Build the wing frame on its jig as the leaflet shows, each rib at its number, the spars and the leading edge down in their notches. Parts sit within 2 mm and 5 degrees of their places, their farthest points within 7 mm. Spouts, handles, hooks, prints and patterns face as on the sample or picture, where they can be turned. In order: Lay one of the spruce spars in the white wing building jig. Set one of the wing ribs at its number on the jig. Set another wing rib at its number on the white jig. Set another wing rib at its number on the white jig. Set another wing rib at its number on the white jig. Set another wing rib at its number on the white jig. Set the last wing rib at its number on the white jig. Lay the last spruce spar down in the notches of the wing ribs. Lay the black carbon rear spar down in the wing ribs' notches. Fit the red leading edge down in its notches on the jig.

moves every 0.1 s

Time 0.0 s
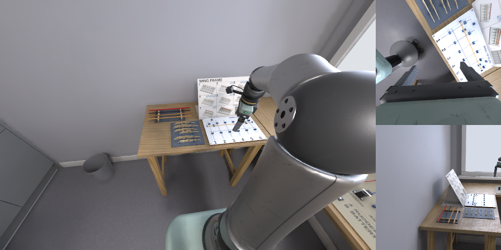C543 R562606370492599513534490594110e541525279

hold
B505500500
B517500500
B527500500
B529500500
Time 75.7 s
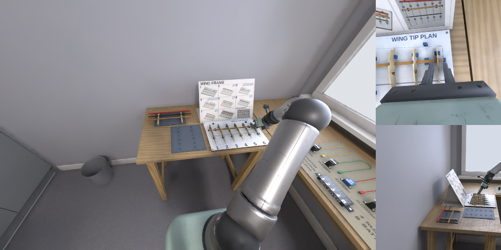C543 R621659415494588548599500513024e584558323

R499479500500499500500
R494475501500495500500
R487475502501491500500
R471480504501488500500
R456487506500486500500
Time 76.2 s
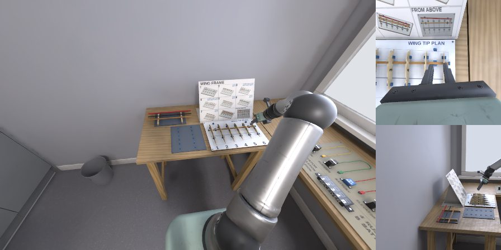C543 R617648415489587548598500522024e580553320

R447494508500485500500e489492498
R444498508501486501500
R444499507501486501500
R443499508500486500500
R444499508500487500500
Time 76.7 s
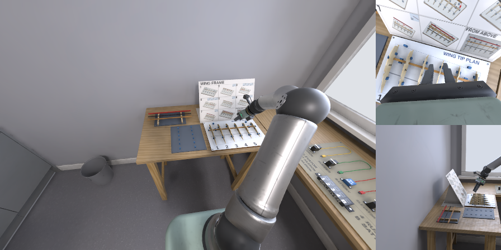C543 R584645420476587543587499550024e573549320

R444499507501487500500
R444500507501486501500
R443500508501486501500
R444500507500487500500e488502509
R444499507500487500500
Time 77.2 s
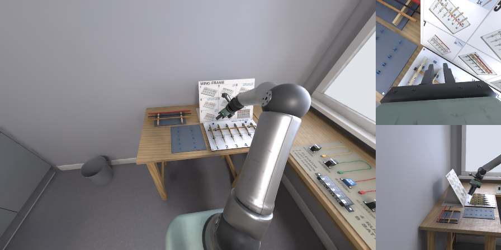C543 R553645424465586536571499571024e565549324

R445499507501486500500
R444499507501486500500
R444499507501486501500
R444499507501486501500
R445500506500487500500
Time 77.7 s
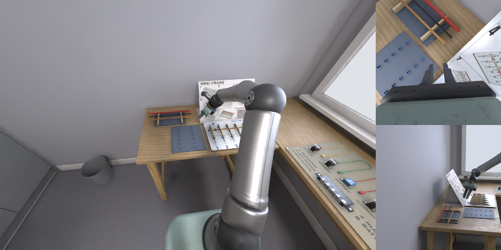C543 R522644427456586527549498587024e556552331

R444499507500487500500
R445500507501486500500e482514517
R445499507501486500500e481516517
R444499507501487500500e477518517
R444499506501487501500
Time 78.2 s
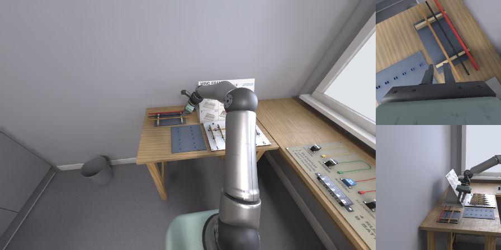C543 R491644431451586516525497597024e544561341

R445499506501487501500
R446500507501486500500
R445502506501486500500
R448503506501486500500
R456506505500487500500
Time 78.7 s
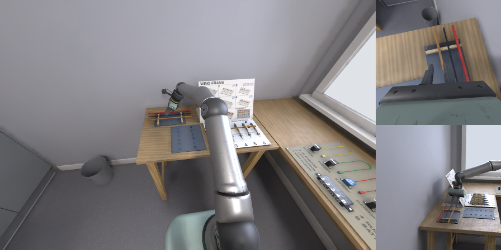C543 R460644434448585503499496600024e526577351

R466509504500489501500
R479506503501493501500
R490503502
R497501501
R500500500500500500500
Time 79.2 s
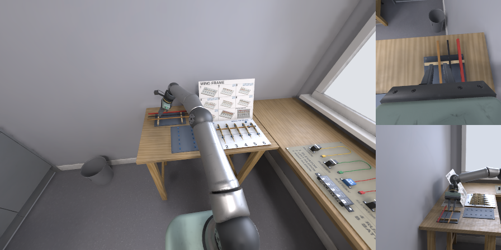C543 R450647436448585497488495599024e516589354

R500499500
hold
hold
hold
R500503500500500501500
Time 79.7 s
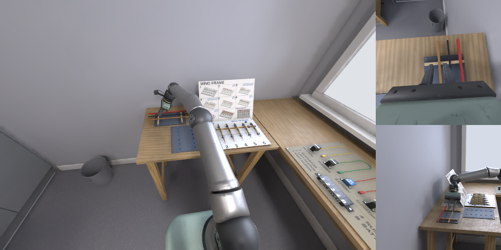C543 R450647436448585497487495599024e516589354

R499507501500500502500
R498514501500499503500
R497520501500499504500
R497523502500500503500
R498521502500500502500
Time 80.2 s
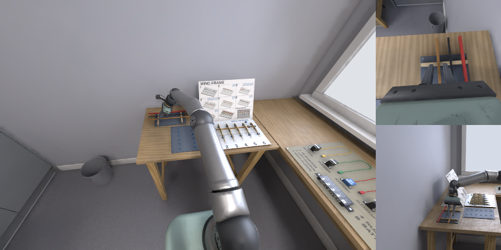C543 R449656436443582497487495599024e518594356

R498515501
R500508500
R500503500
R500501500
hold
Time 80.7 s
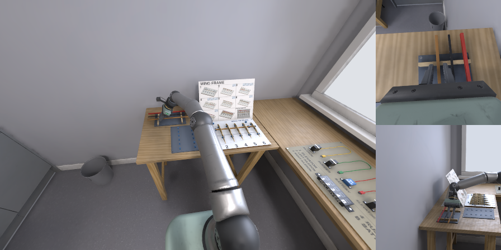C543 R448660436443582497487495599024e518596357

R500500500500500500476
R500500500
hold
hold
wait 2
R500498500
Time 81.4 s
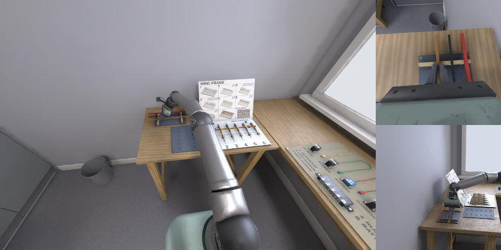C543 R448660436443582497487495599007e518596357

R500494500
R500484499
R501473497
R504464493
R508461487499500500500
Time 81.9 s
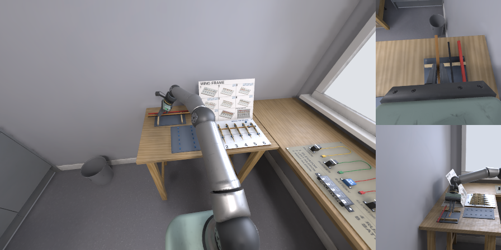C543 R449649435443582497487494599007e519588354

R515470476
R524483468e535450481
R536492469
R545497476
R549500485499500500500
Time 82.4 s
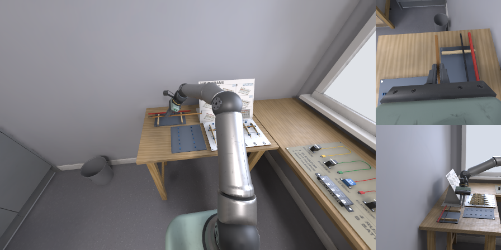C543 R468640420442582497487495599007e537565345

R551501492
R553501495
R552501496
R552501496
R552501496
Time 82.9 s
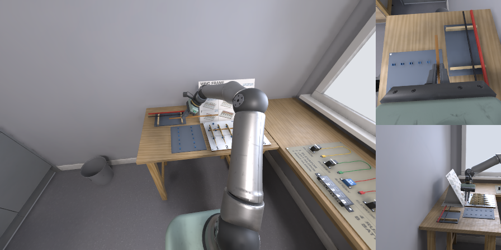C543 R497640417442582496487495599007e552559339

R553501495e528499491
R552501496
R552501496
R551501496499500501500
R553501496
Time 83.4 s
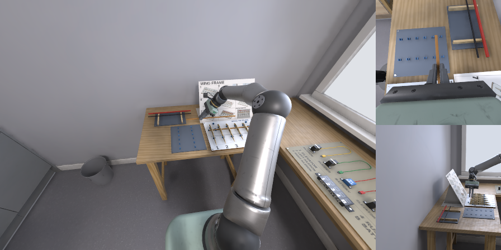C543 R526640415442581496487496599007e566559334

R553501496
R552501495
R551503496
R549509496e522511497
R544517495e522514499
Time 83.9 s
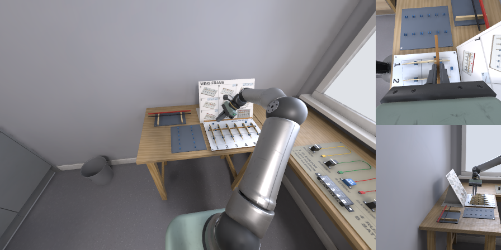C543 R554643412442581496487496599007e578562331

R533522496e517515502
R521522497499500500500
R511515498
R505508499
hold
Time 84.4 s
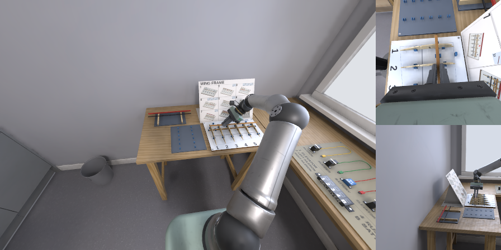C543 R563651411441581495487497599007e584568332

hold
hold
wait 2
R500502500
R500504500
R500508500
